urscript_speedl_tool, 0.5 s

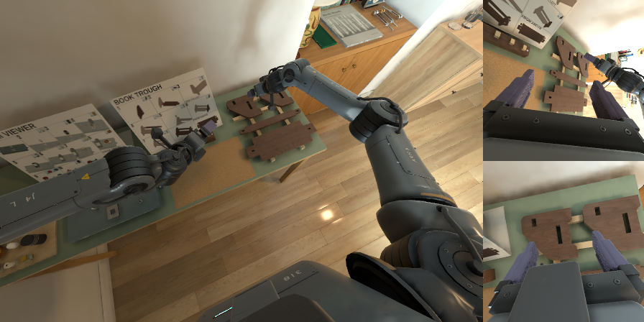R 87 622 607, -24 80 55, 92 0 40, 94. L -133 488 287, 20 58 79, 70 -65 30, 94. Base. Camera 799, 0 93 36, 100 0 0

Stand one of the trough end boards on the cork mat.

speedl(in_tool([-0.053, 0.000, 0.070, 0.00, 0.00, 0.00]), a=5) # right
rq_move(0) # right
speedl(in_tool([-0.043, -0.056, 0.051, 0.00, 0.00, 0.00]), a=5) # left
rq_move(0) # left
set_base([0.000, 0.000, 0.000])
